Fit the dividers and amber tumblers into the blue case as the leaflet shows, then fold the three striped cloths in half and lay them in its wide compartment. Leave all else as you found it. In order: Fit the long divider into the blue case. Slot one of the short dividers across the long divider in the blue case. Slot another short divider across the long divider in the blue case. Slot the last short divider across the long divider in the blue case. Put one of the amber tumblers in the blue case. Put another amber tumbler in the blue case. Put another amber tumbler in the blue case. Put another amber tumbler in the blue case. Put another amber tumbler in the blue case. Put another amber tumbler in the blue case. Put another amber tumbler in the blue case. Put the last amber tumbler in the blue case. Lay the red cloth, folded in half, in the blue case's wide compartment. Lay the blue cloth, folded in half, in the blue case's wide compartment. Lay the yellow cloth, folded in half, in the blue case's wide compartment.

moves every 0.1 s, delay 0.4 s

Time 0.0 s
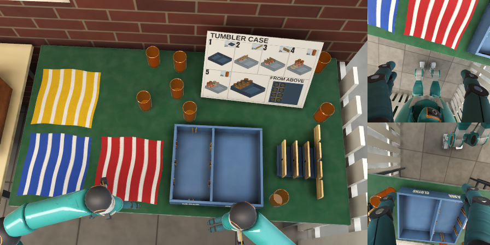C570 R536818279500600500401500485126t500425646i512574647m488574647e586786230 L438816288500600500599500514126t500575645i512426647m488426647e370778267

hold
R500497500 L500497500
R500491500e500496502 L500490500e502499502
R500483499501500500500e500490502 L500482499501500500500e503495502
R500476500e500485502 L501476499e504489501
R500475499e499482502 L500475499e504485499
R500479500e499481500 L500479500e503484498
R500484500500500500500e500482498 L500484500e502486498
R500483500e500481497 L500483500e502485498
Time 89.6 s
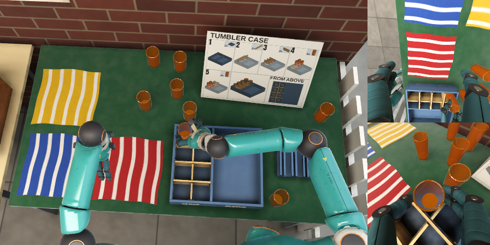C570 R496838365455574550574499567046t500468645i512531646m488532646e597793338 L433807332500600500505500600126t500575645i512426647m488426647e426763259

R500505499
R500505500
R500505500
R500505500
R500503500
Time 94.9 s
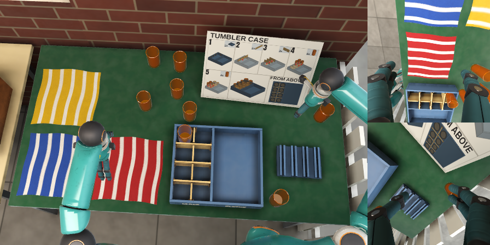C570 R611821383498600501574500567079t500451645i512548647m488548647e660773326 L433807332500600500505500600126t500575645i512426647m488426647e426763259

R521508505
R512505503
R505502501
hold
R500500500
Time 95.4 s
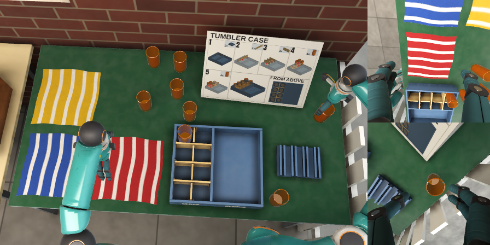C570 R631827388499600500574500567079t500451645i512548647m488548647e666774321 L433807332500600500505500600126t500575645i512426647m488426647e426763259

hold
R500503500
R500507501
R500512501
R499517501
R499520501
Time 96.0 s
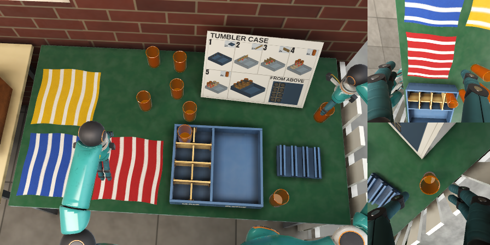C570 R633828388500600500574500567079t500451645i512548647m488548647e667775321 L433807332500600500505500600126t500575645i512426647m488426647e426763259

R499520501
R500518500
R500516500
R500514500
R500510500
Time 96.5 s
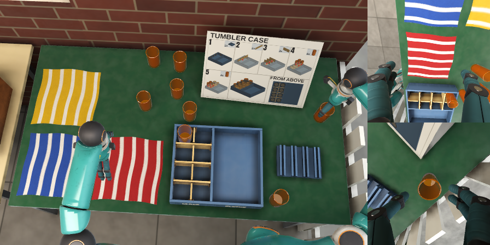C570 R633837389500600500574500567079t500451645i512548647m488548647e666778322 L433807332500600500505500600126t500575645i512426647m488426647e426763259

R500505500
R500502500
hold
hold
Rt500509500i500492500m500492500
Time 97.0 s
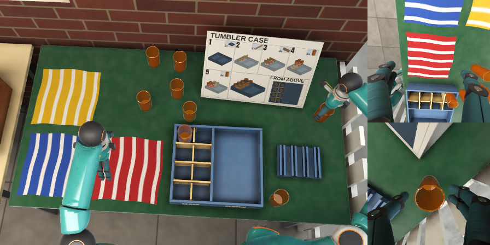C570 R633844389500600500574500567079t500451645i512548647m488548647e666781322 L433807332500600500505500600126t500575645i512426647m488426647e426763259

Rt500512500i500488500m500488500
Rt500511500i500488500
Rt500511500i500488500m500488500
Rt500501500i500499500m500499500
Rt500507499i500495499m500494499
Rt500505500i500495500m500495500
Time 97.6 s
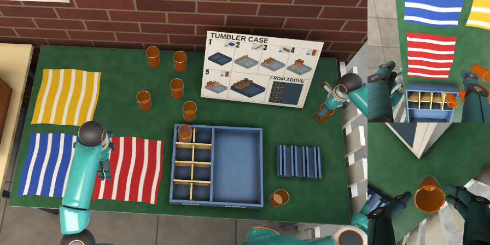C570 R633844389500600500574500567060t500461645i512538647m488538647e666781322 L433807332500600500505500600126t500575645i512426647m488426647e426763259

Rt500505500i500495500
Rt500501500i500499500m500499500
Rt500508499i500495499m500494499
Rt500514497i500490498m500490498
Rt500517495i500488497m500487497
hold
Rt500517496i500486497m500485497
Rt500517496
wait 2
R500489500
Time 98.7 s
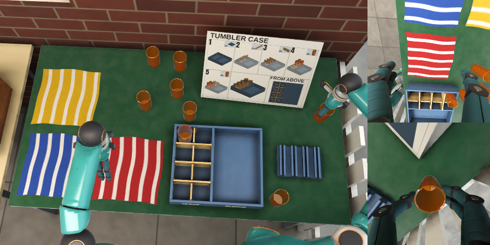C570 R633844389500600500574500567046t500468645i512531646m488532647e666781322 L433807332500600500505500600126t500575645i512426647m488426647e426763259

R498476498
R490466492
R481464484e501484498
R474466478e501483497
R470471475499500499500e499488499
R464478478e493493505
R459485482e488495509
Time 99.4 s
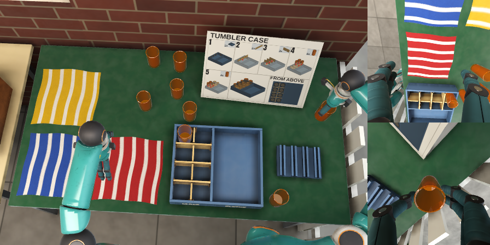C570 R629832385500600501574500567046t500468645i512531646m488532647e667776321 L433807332500600500505500600126t500575645i512426647m488426647e426763259

R455490487
R452496491
R451500492
R451499493
R451499493
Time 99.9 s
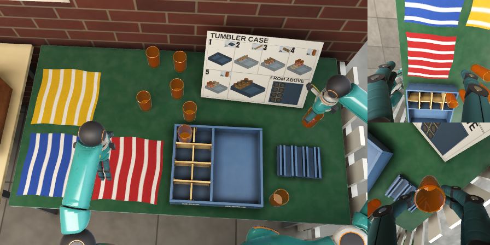C570 R608821374501600500574499567046t500468645i512531646m488532647e662771324 L433807332500600500505500600126t500575645i512426647m488426647e426763259

R452499493500500501500
R452499493e466499514
R451499493e462498513
R451498493e460499512
R451499493e458500510
